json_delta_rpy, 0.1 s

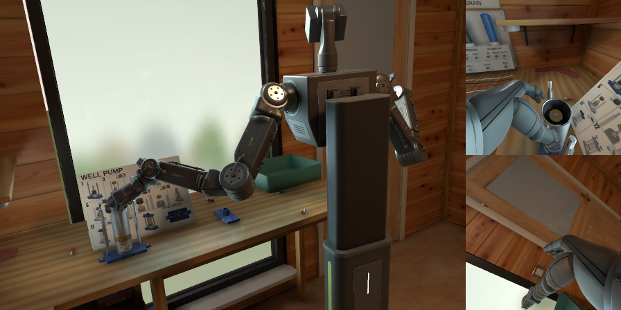R 399 -432 472, 75 65 12, 66 -74 -16, 81, tips 13 -10 103, 18 89 104, 3 90 105, -11 90 102, -24 88 86. L 222 739 195, 59 19 -79, 33 -95 1, 64, tips 13 -1 104, 20 -77 106, 5 -78 105, -9 -34 53, -19 -34 48. Base. Camera -1014 732 656, 91 -31 -26, -34 -94 -8

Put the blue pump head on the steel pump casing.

{"right": {"position": {"x": -0.4, "y": -0.2, "z": 0.1}}, "left": {"position": {"x": -7.2, "y": -9.5, "z": 8.7}, "rotation": {"roll": 0.0, "pitch": 0.0, "yaw": -2.0}, "grip": 0.67, "thumb": {"thumb_x": 0.0, "thumb_y": -2.6, "thumb_z": 0.0}, "index": {"index_x": 0.0, "index_y": 4.9, "index_z": 0.0}, "middle": {"middle_x": 0.0, "middle_y": 2.6, "middle_z": 0.0}, "ring": {"ring_x": 0.0, "ring_y": 0.3, "ring_z": 1.3}}}
